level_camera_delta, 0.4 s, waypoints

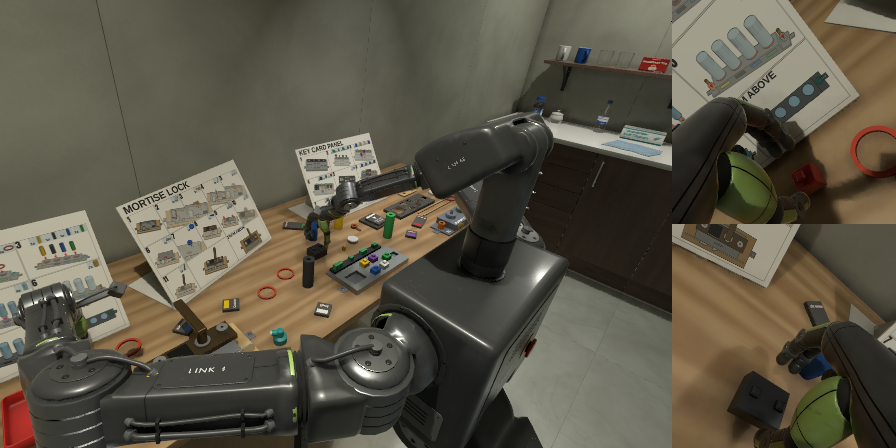R -18 642 1004, 0 100 -1, -70 1 71, 64, tips 15 7 124, 24 87 126, 6 86 126, -10 40 66, -21 39 59. L -502 643 542, 0 100 0, 64 0 -77, 42, tips 15 -18 124, 23 -75 125, 6 -75 126, -10 -41 66, -21 -39 59. Base. Camera 703, 3 50 87, 100 -7 0

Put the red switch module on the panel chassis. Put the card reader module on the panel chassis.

R499528502500500500488t500509500i500496500m500494500r500500500l500500500 L500528500500500500487t500491499i500506500m500507499l500500500
